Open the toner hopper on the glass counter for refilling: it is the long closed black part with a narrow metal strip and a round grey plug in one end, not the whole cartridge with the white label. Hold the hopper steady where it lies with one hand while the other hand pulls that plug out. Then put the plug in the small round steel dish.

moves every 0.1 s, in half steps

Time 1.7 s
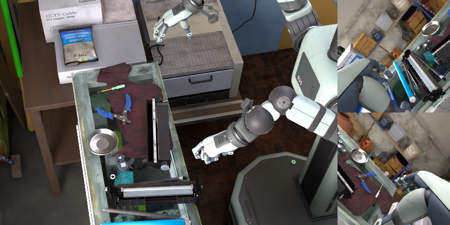C554 R511808544500600495401500483081t513490603i518589604m503590605r489590602e584768598 L534816447499600508599500517032t513492593i513431593m505463563r491466556e624778434

R481566424490506498500e454522461 L440560531512508502500t500495496i500504497
R483568426490506498500 L440560531514508502500t500497498i500502499
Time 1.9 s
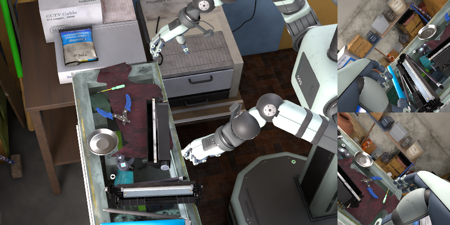C554 R508815535501600491401500485081t513490603i518589604m503590605r489590602e579770594 L527823450499599512599499514026t513488591i513434591m505463563r491466556e619781434

R481566428488506500500 L442560529514508502500t500497499i500502500
R481568430488506500500 L444562529514508502500t500497499i500503499r500500499
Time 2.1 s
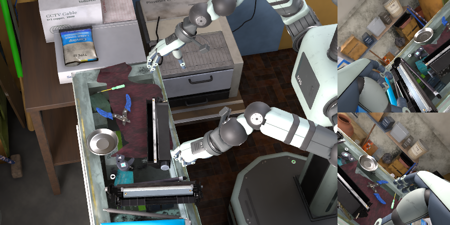C554 R506821529501599488401500487081t513490603i518589604m503590605r489590602e575773590 L522828452499599516599499512025t513487591i513434591m505463563r491466556e614784433

R481570430490506500500 L446564531514508502500t500492499i501508498m500500498r500500497
R483574432490506500500 L448566533514508502500t500499500i500501500m500501500r501500500
